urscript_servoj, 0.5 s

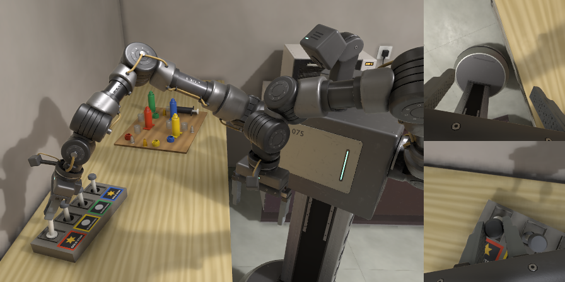R joints -48 137 25 88 -47 1 -17, 635 -545 121, 43 -27 -86, -54 -84 -1, 25. L joints 138 -5 -105 105 -56 41 -154, 385 -45 214, 0 0 -100, 0 -100 0, 110. Torso joints 622. Base. Camera 949 213 742, -71 -50 -49, -58 81 1
servoj([-0.8312, 2.3858, 0.4324, 1.5404, -0.8163, 0.0212, -0.3033]) # right
rq_move(197) # right
servoj([2.4036, -0.0844, -1.8337, 1.8359, -0.9854, 0.7076, -2.6874]) # left
rq_move(0) # left
set_torso([0.622])
set_base([0.000, 0.000, 0.0000])

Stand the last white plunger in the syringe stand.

servoj([-0.8346, 2.3747, 0.4319, 1.5571, -0.8065, 0.0066, -0.2960]) # right
rq_move(254) # right
set_base([0.000, 0.000, -0.0003])
